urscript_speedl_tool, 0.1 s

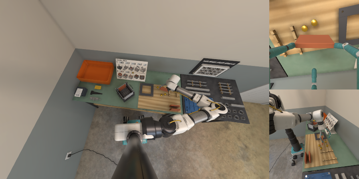R 381 1006 473, 7 97 25, -68 -13 72, 107, tips 0 -65 200, 57 35 200, -41 24 200. Base. Camera 1974, -1 92 39, 100 1 0

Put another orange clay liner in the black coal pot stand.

speedl(in_tool([0.075, 0.231, -0.046, 0.07, -0.03, 0.31]), a=5)
rq_move(122)
set_thumb([0.000, 0.000, 0.000])
set_index([0.000, 0.000, 0.000])
set_middle([0.000, 0.000, 0.000])
set_base([0.000, 0.000, 0.00])
